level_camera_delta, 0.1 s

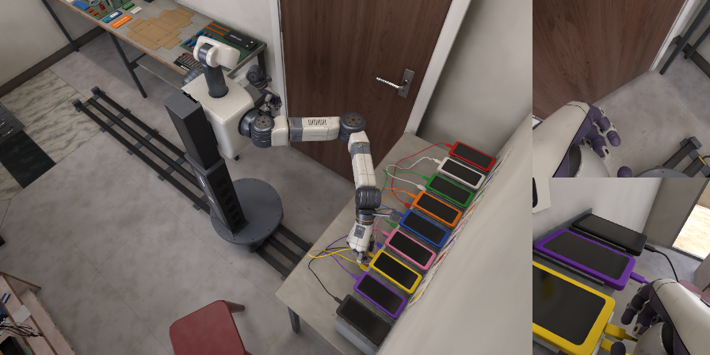R 242 1188 416, 29 93 -23, -61 0 -79, 11, tips 17 29 106, 18 66 108, 6 44 74, -10 41 66, -21 40 59. L -99 1322 1272, -6 74 -67, -76 -46 -45, 14, tips 17 -26 106, 17 -67 108, 7 -43 74, -10 -40 66, -21 -39 60. Base. Camera 2104, -9 84 54, 99 10 0

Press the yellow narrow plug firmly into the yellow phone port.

R501500501500500500493t500505500i500495500m500500499r500500500l499500499 L500500500500500500501t500501501i500500500m500500500r500500500l501500499
